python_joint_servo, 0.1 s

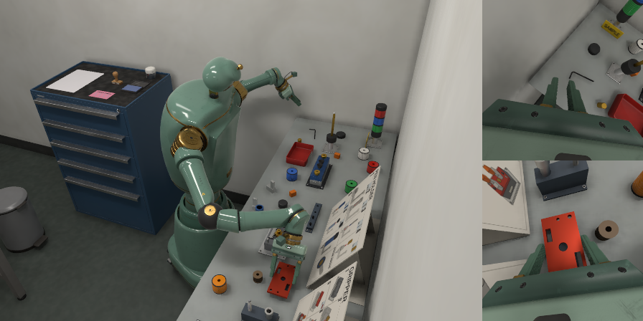R joints 72 49 -61 80 86 -136 -18, 566 -490 35, -2 -61 -79, -100 2 1, 69. L joints 145 133 -110 140 91 -102 -118, 341 528 150, 59 27 -76, 42 -91 1, 19. Torso joints 232. Base. Camera 789 -1327 1157, -32 74 -59, 93 37 -4
right.servo_j([1.255, 0.859, -1.071, 1.389, 1.506, -2.365, -0.318])
right.gripper.move(0.069)
left.servo_j([2.538, 2.327, -1.923, 2.450, 1.594, -1.781, -2.063])
left.gripper.move(0.019)
torso.move(0.232)
base.move(0.000, 0.000, 0.000)

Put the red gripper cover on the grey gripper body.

right.servo_j([1.281, 0.866, -1.067, 1.403, 1.555, -2.421, -0.291])
right.gripper.move(0.059)
